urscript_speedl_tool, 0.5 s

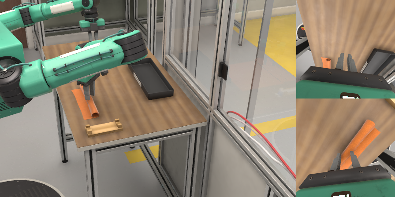R -235 987 1582, 1 100 0, -43 0 -90, 31. L -243 891 1876, 6 98 -20, 95 0 32, 13. Base. Camera 1826, 1 53 84, 100 -2 0

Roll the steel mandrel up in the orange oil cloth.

speedl(in_tool([-0.068, 0.068, -0.003, 0.00, 0.00, 0.00]), a=5) # right
rq_move(183) # right
speedl(in_tool([0.000, 0.000, 0.000, 0.00, 0.00, 0.00]), a=5) # left
rq_move(225) # left
set_base([0.000, 0.000, 0.000])
